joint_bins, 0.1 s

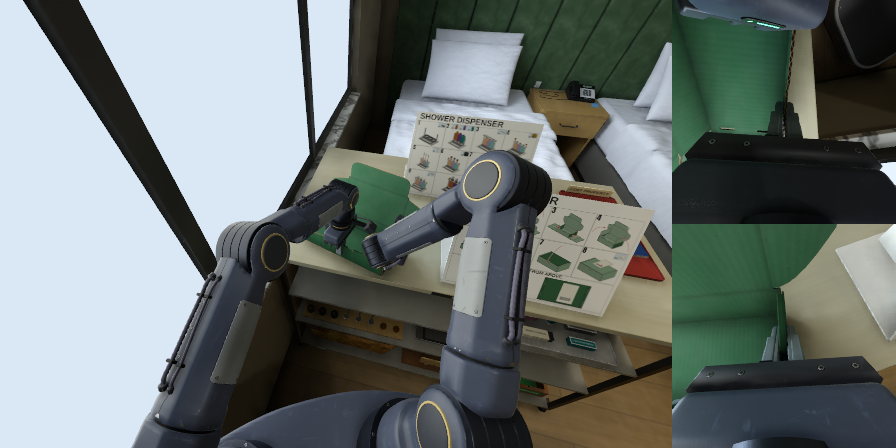R joints 10 47 8 111 64 -51 -44, 536 -304 36, 49 -46 -74, -68 -73 0, 9. L joints -31 82 5 40 -23 71 -91, 568 -142 38, 0 0 -100, -73 68 0, 3. Torso joints 533. Base. Head -12 47. Camera 51 -18 726, 67 -14 -73, -21 -98 0

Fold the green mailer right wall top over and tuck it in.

128 132 127 127 125 128 131 17 128 128 128 128 128 128 128 0 128 128 128 128 128 128
